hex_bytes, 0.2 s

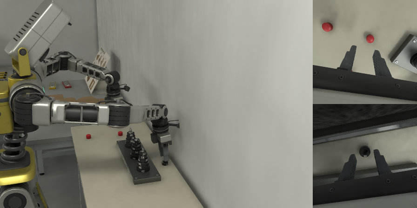R 33 771 1507, 11 99 4, 32 0 -95, 40. L -204 719 1825, 5 100 1, 50 -2 -87, 39. Base. Camera 813, 0 33 94, 100 0 0

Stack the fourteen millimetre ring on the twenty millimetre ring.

800800800800800800A2784B5DE8C980F7B6759A5C800800800
